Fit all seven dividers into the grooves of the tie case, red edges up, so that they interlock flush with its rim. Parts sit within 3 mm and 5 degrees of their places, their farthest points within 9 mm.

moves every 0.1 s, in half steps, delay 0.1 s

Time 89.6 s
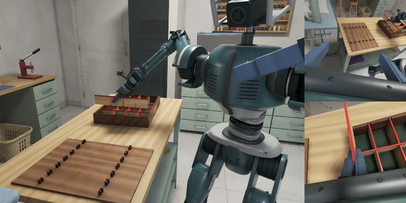C518 R446599545433573514519499598003e537514560 L536513332431545557564500577110e622538330

R522502621e507462485
R524504619e496472489
R524504619
R524502621501498502500
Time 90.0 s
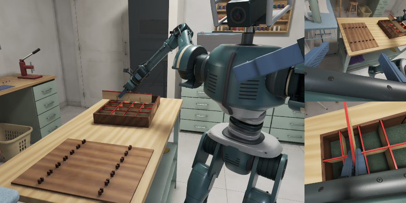C518 R451600572433573513519500598003e541506557 L536513332431545557564500577110e622538330

R524502619
R524504619e485524511
R521504611
R518502597500500500500
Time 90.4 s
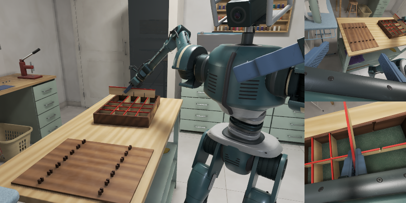C518 R456600595433573512518500598003e538508558 L536513332431545557564500577110e622538330

R515500575
R511500551502500499500
R504500524
R501500508
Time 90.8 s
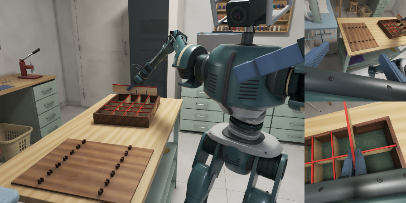C518 R459601612433573511517500599003e534515560 L536513332431545557564500577110e622538330

hold
hold
R499518498
R497534499501500497500
R496542499502500495500
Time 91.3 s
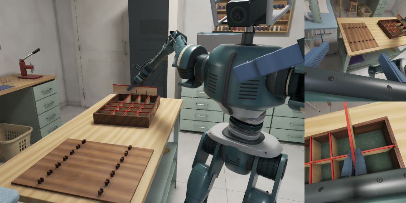C518 R459602613433573512517500598003e534516561 L536513332431545557564500577110e622538330

R498540501
R500534500
R502530499
R500530500
